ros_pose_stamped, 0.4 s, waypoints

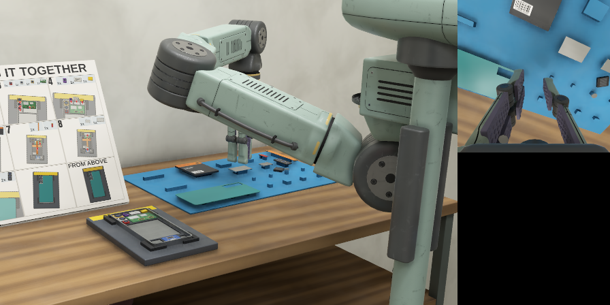R 690 -173 74, -1 1 -100, 23 -97 -1, 27. Base. Camera -332 943 477, 67 -70 -26, -72 -69 3
pose: {position: {x: 0.6902, y: -0.1734, z: 0.0737}, orientation: {x: -0.993, y: -0.116, z: 0.004, w: 0.004}}
gripper: {position: 0.0274}
base: {forward: 0.0000, left: 0.0000, turn_left: 0.000}

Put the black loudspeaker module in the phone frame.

pose: {position: {x: 0.7064, y: -0.3025, z: 0.0524}, orientation: {x: -0.978, y: -0.210, z: 0.000, w: -0.001}}
base: {forward: 0.0001, left: 0.0000, turn_left: 0.000}
